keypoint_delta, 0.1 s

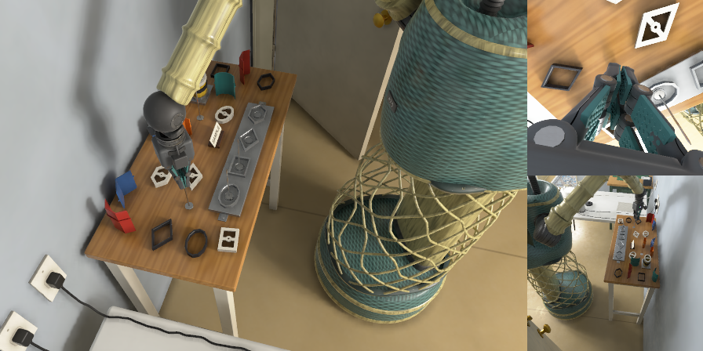R -198 847 624, 0 100 0, 88 0 47, 2. Base. Camera 1811, 1 80 60, 100 -1 0

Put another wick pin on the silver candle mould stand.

R512479518503501502495501498 B500500500
